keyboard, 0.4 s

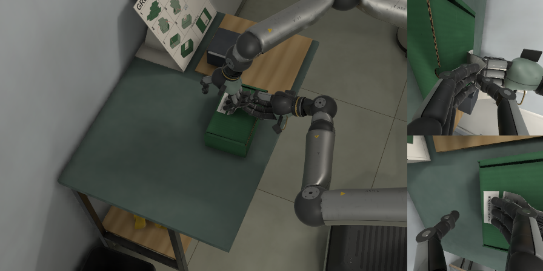R -30 1468 1008, -29 95 11, 89 31 -35, 61, tips 0 -40 145, 23 38 147, 0 39 146, -23 39 146. L 71 1451 967, -87 35 35, -32 -94 13, 0, tips 0 10 145, 23 -1 146, 0 -8 147, -23 -2 145. Base. Camera 2371, -4 86 51, 100 5 0

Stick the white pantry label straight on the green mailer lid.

R> z6 L> z29 thumb 0 12 0 index 0 -17 1 middle 0 -17 -2 ring 0 -21 1
